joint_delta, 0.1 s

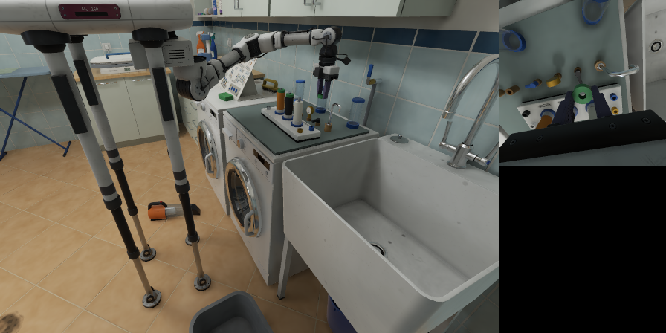R joints -27 110 85 85 -109 -96 -59, 764 -169 1013, 0 0 -100, -2 -100 0, 33. Torso joints 583. Base. Camera 78 -1023 1307, 31 78 -53, 93 -38 -1

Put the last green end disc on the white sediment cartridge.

R461522466577466494452467 T501 B500500500
